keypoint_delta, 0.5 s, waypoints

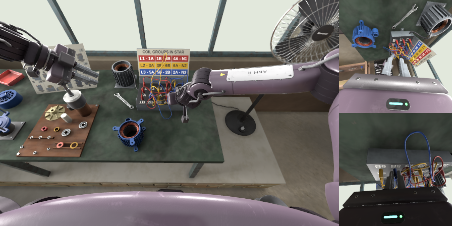R 32 517 454, -18 75 64, -97 -5 -22, 8. L -269 339 391, 61 75 26, -7 -28 96, 20. Base. Head 2 55. Camera 590, 0 82 58, 100 0 0

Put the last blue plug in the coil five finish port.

R501520497494509486510510490 L500500500 E500500
